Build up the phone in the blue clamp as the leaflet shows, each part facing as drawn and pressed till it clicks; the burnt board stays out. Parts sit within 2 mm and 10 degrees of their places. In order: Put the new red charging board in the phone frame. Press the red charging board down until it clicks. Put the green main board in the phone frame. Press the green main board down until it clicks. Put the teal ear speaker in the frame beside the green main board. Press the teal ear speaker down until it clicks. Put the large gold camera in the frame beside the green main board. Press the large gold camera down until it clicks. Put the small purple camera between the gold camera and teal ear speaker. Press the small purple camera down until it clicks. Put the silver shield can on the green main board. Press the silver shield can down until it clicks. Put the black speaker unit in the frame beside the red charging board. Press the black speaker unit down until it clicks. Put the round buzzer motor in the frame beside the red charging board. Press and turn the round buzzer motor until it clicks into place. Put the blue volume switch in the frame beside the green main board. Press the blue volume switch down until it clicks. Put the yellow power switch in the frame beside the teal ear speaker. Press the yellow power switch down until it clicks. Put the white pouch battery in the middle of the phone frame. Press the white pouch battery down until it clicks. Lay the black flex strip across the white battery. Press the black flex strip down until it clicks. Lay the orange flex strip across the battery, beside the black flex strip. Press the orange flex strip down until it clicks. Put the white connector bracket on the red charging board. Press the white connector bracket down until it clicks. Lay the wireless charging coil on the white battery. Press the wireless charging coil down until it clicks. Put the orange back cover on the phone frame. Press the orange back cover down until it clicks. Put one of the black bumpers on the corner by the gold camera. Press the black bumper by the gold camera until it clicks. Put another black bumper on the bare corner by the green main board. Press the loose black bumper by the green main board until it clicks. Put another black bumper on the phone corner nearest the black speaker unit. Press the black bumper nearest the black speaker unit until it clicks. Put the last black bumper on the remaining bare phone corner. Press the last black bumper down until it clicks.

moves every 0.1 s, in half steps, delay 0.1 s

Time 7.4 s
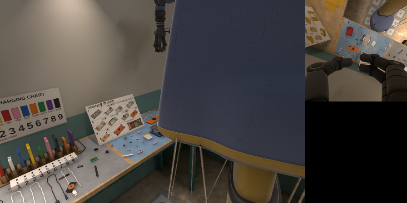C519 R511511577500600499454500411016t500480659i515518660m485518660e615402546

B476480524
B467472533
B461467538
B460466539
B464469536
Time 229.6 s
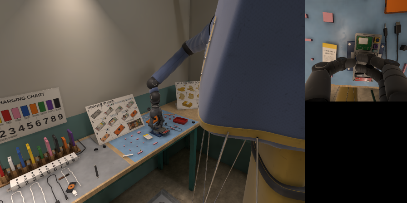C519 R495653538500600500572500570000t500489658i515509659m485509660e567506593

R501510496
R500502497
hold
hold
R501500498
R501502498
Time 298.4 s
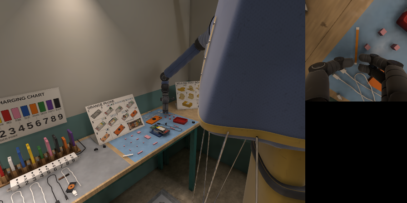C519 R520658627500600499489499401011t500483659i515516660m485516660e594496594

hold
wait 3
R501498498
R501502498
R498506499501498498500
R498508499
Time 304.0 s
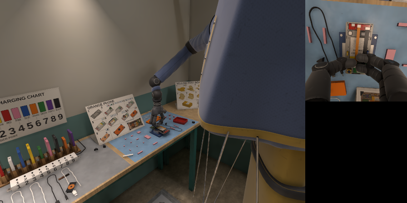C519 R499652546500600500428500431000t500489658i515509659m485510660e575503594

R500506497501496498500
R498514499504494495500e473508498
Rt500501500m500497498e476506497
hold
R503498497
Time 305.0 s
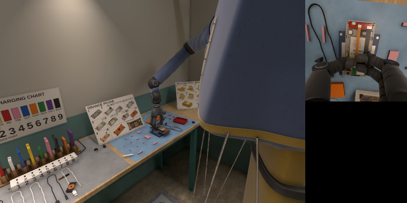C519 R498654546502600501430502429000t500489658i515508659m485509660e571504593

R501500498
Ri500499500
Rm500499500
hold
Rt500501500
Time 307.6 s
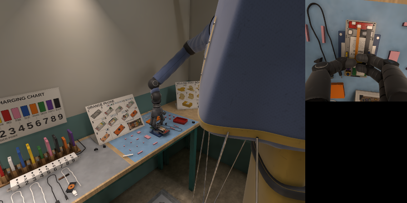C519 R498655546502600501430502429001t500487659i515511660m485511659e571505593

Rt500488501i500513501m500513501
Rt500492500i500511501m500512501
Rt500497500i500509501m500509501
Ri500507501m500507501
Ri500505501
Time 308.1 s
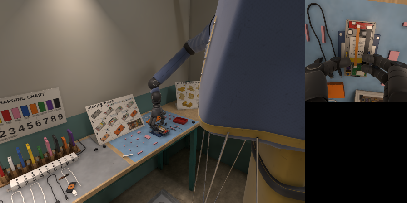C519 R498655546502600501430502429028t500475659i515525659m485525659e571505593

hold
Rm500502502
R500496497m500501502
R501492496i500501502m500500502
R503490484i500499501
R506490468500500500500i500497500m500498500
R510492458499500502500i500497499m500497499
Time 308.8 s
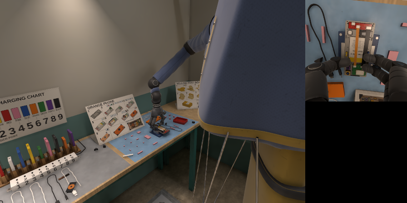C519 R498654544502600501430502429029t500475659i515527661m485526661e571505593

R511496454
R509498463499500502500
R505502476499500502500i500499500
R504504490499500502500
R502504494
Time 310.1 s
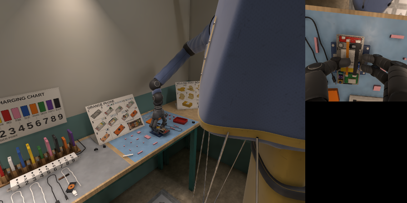C519 R500654536500600500430500429026t500475658i515524660m485524660e570506593

R500500497500502500500
R500500497
R500504497
R501508498
R500512497t500499501
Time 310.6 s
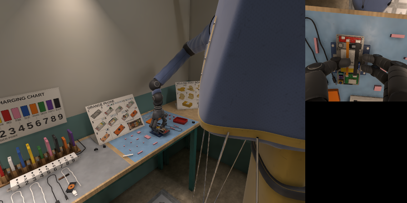C519 R500655536501600500429500430026t500476657i515524660m485524660e570507593

R500516497
Rt500498503
Rt500498504
R500504494t500498505
R500496494t500498506
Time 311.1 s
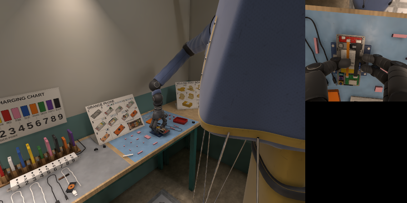C519 R500655536501600501429501430026t500476656i515524660m485524660e569507593

R501486496t500498506
R501480496t500498505
R500484497t500498502
R500488497t500501498
Rt500501497
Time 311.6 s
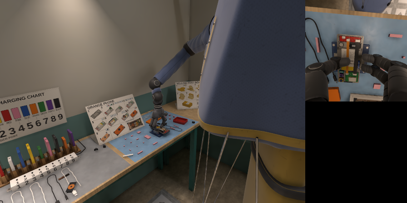C519 R500652536500600500429500430028t500474661i515524660m485524660e571506593

hold
R501498498
R504494501
R506490505
R506486508
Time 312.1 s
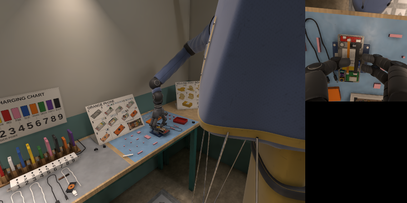C519 R501652537500600500429500430027t500475659i515524660m485524660e572505593

R506486505e513488503
R505490504e509492502
Re504496501
R501498498
hold
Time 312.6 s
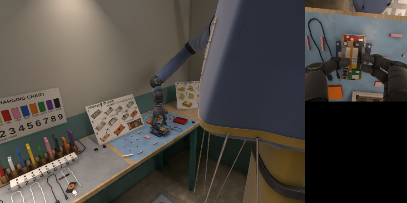C519 R501650538500600500429500430027t500475659i515524660m485524660e573504593

hold
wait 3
R509500502t500508500i500492500m500491500
R516502506500502500500t500501499i500499499m500499499
R520502507t500501499i500499499m500499499
R517502505500502500500t500503500i500495500m500495500
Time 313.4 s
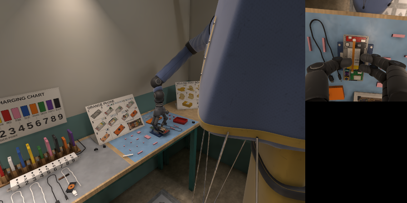C519 R504651539500600499428500430021t500477658i515521659m485521660e576503594

R510500501t500504500i500496500m500496500
Rt500504500i500496500m500496500
Rt500504500i500496500m500496500
hold
Rt500504500
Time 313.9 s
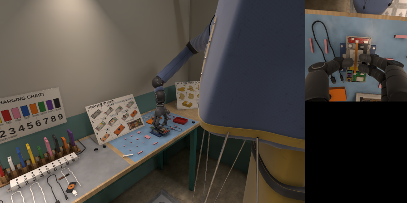C519 R505651540501600499428500431009t500483659i515514660m485514660e577503594

Rt500501499
Rt500502500i500499500m500499500
Rt500500499
Rt500499500i500500501
Rt500501500
Rt500501500
hold
Ri500499499
R501500498501500498500
R500504500500500497500
R498508499
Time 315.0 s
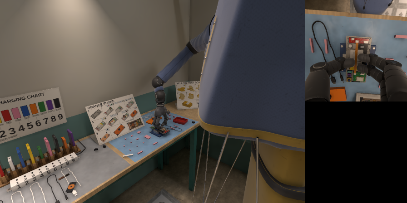C519 R505652540501600500428501431005t500486658i515513660m485513660e576504594

R498508499498500499500
R501508498
R501506498
R503506497
hold
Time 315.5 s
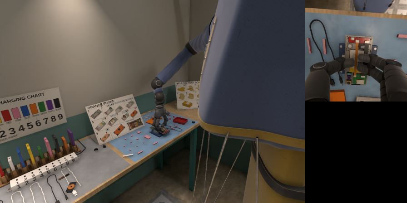C519 R505654540502600499428501431005t500486658i515513660m485513660e575505593

R501500498
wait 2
Rt500502500i500498500m500498500
Rt500504500i500495500m500496500
Rt500504500
Rt500504500i500496500m500496500
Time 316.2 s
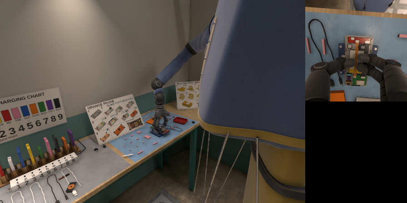C519 R505655540502600499428501431000t500488658i515511660m485511660e575505593

Rt500501499i500499499m500500499
Rt500502498i500498498m500498499
Rt500504497i500496497m500497498
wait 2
R500486497502500501500
R498474496502500504500
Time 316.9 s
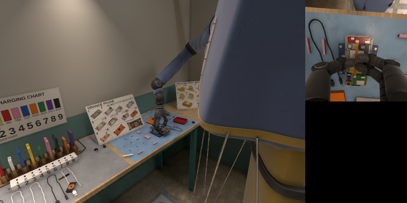C519 R505654540502600499428501431000t500489658i515509660m485510659e575505593

R498476496t500504498m500497499
Ri500498499m500498499
Ri500498500
Rt500502500m500498500
hold
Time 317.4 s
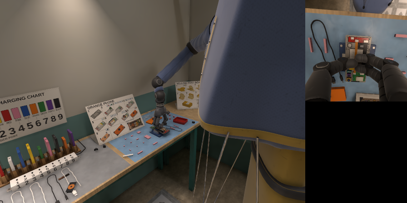C519 R504652540500600499428500431000t500492657i515506658m485507658e577504594

Ri500498500
Rt500502499m500498499
Rt500499501i500500501m500500501
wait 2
Rt500501499i500499499m500499499
Rt500503498i500497498m500497498
Rt500504498
Rt500502499i500498499m500499499
Rt500500501i500500501m500500501
hold
R500496494
R492490485t500498500i500502500m500502500
R480484472500498500500t500493500i500507500m500507500
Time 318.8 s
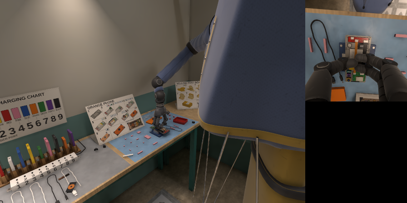C519 R504652539500600499428500431000t500492658i515506660m485507660e576504594

R461484450500490500500t500490501i500510500m500510500e446508495
R447488430500482500500t500492500e414512489
R430492410500472500500
R421492399500462500500
R421494396501454498500
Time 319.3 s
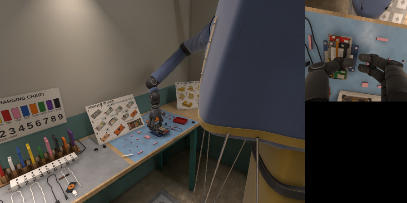C519 R491649523500600499440499420012t500482658i515516660m485516660e553508590

R419492395502450501500e367520458
R418492393500450500500e366514452
R418492396500450500500e373516445
R418494393500448500500e377518437
R418492396500448500500e379510431
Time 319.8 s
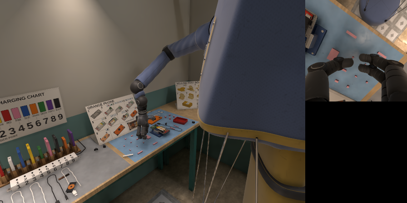C519 R469648496501600499481500402012t500482658i515516660m485517660e518513576

R418492396500452500500e385506428
R421498399500458500500e393508425
R438518416502466501500
R455534436500476503500
R478542465499488502500
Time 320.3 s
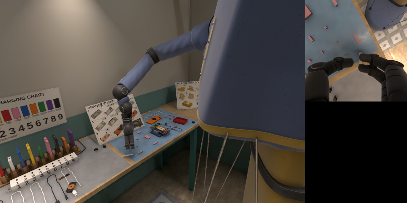C519 R450650472501600500519500402012t500482658i515516660m485517660e492517557

R492536488
R500520500
hold
hold
hold
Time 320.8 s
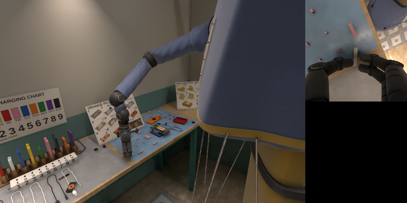C519 R448656469501600499522499402012t500482658i515516660m485517660e492521555

hold
hold
hold
R503500500
R503506500500498500500
R503508500
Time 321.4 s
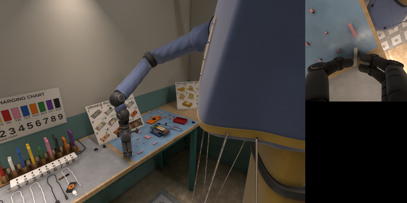C519 R448657470501600499522499402012t500482658i515516660m485517660e492521556

R501508498502498501500
R500508500502498501500
R501510498
R501510498
R503510497
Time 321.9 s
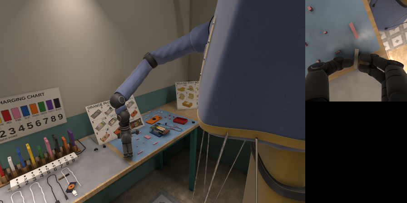C519 R448660470500600500523500403012t500482658i515516660m485517660e492523555

R500510497
R501508496
hold
hold
R501498498
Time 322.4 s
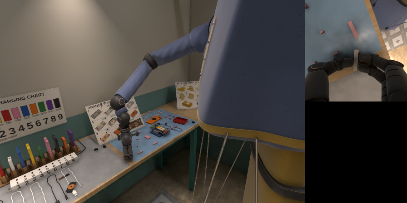C519 R448662470500600500523500403012t500482658i515516660m485517660e492524555

hold
Rt500505501i500495500m500495500
hold
Rt500505500i500495500m500495500
Rt500504500i500495500m500495500
Rt500499500i500499500m500499500
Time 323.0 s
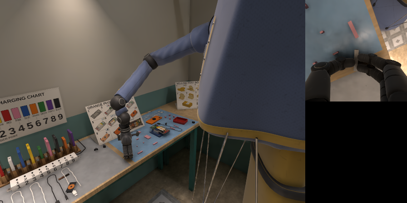C519 R448662470500600500523500403002t500487659i515512661m485512660e492524555

Rt500501499i500499499m500499499
Rt500502498i500498498m500498498
hold
Ri500497499m500497499
Rt500503499
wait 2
R501480498
R504462501e501474511
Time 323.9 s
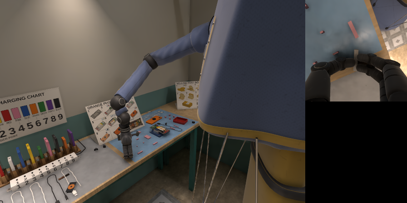C519 R448662470500600500523500403001t500487659i515511660m485511660e492524555

R515442510500496500500
R530436524500492500500
R555448546500488500500
R577470567501484498500
R589486578500480497500e587472568
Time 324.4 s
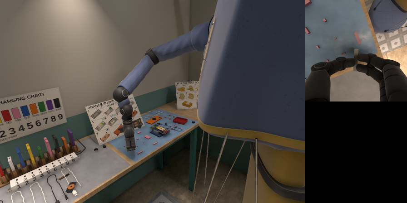C519 R456649477500600500530500404001t500487659i515511660m485511660e502514566

R590492579498478499500
R589494578500476500500
R589494578501476498500
R589494578501478498500e611478555
R589494578501478498500e615472553
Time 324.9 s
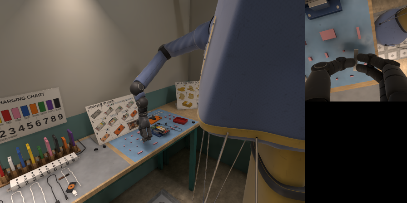C519 R479648498500600500549500413000t500487659i515510660m485510660e529508582

R587494577500478500500e621470547
R590494576500478500500
R590494576501480498500
R586496575501482498500
R577500567500484500500
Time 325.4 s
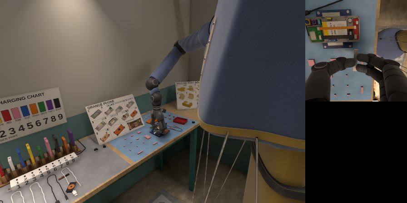C519 R502647519501600500564500424000t500488659i515510660m485510660e561502592

R564508554500488500500
R539518531
R517522515
R505514504
hold
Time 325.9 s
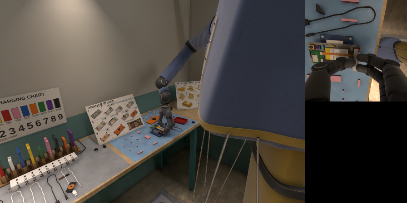C519 R513651530501600500570499428000t500488659i515510660m485510660e574501594

R503498497
hold
Rt500503499i500497499m500498499
Rt500502499m500498499
Rt500502499i500498499m500497499
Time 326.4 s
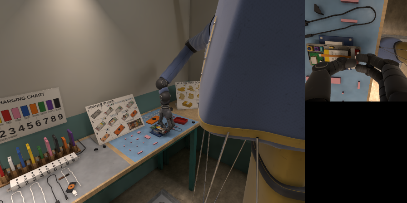C519 R514651530501600500569500428000t500490658i515508659m485508659e575501594

Rt500503499i500498499
Ri500498499m500498499
Rt500502499i500498499m500498499
Ri500498500m500499500
Rt500499501i500500501m500500501
R498496499500498500500t500498501i500501501m500501501
R496494502503492500500t500495501i500504501m500504501
R493492505504488498500t500492501i500509501m500508501
